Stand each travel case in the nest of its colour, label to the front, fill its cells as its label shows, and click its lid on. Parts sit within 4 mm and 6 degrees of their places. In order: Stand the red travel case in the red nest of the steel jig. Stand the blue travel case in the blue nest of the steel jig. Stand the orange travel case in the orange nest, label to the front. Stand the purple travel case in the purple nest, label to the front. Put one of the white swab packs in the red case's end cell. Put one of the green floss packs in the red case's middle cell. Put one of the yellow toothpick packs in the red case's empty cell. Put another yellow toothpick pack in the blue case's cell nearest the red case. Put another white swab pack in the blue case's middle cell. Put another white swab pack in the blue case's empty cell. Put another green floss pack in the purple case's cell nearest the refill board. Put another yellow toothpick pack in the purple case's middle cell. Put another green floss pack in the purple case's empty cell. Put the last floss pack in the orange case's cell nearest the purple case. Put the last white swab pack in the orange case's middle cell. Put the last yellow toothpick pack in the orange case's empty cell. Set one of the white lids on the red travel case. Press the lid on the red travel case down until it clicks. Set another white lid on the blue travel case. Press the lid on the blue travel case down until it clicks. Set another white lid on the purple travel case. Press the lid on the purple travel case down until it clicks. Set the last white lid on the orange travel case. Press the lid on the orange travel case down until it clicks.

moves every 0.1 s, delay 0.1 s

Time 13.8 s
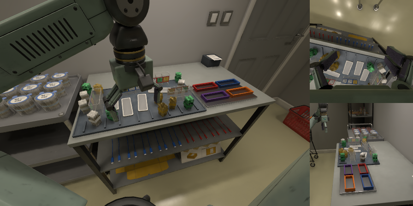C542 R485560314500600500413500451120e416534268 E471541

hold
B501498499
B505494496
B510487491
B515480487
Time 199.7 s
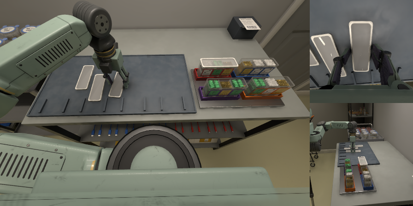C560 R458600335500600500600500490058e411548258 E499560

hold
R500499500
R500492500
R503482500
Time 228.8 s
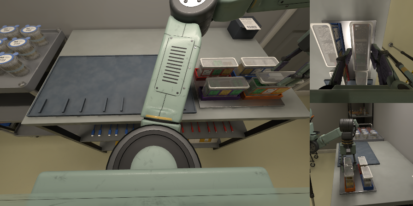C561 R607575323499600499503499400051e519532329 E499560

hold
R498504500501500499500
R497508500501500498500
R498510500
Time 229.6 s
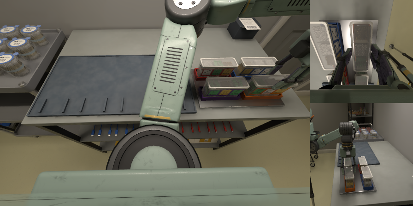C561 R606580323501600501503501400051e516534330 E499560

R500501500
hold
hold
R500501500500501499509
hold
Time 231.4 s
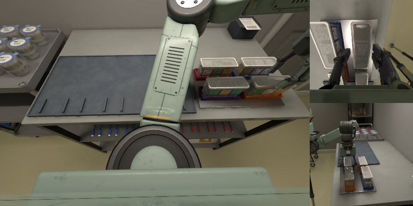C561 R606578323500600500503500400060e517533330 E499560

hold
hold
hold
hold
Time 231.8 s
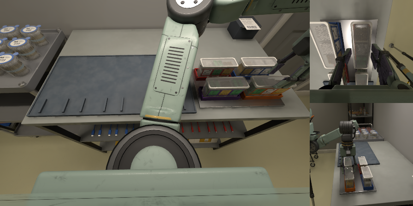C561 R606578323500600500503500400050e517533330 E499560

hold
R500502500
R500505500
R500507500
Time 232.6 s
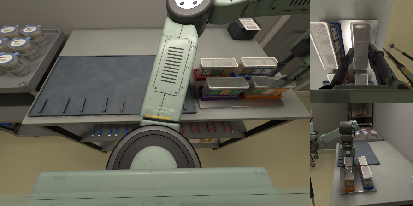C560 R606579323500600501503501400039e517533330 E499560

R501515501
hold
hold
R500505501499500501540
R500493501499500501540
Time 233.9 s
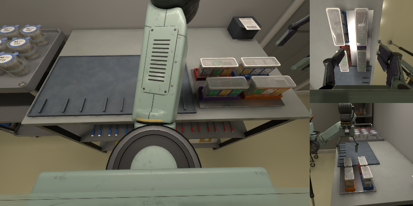C560 R590553322501600501503500400094e505522326 E499560

R458500499
R473501500
R486501500
R495501500
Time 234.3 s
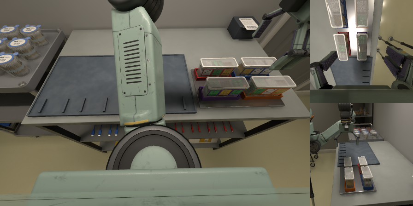C561 R572552322501600501503501400120e488523325 E499560

hold
hold
hold
hold
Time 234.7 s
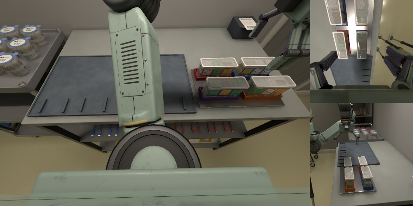C561 R571552322500600500503500400120e487523325 E499560

hold
hold
hold
hold
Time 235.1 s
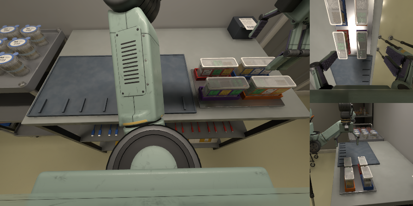C561 R571552322500600500503500400120e487523325 E499560

hold
hold
hold
hold
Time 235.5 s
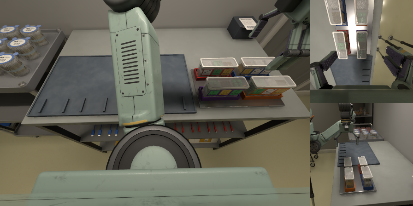C561 R571552322500600500503500400120e487523325 E499560

done
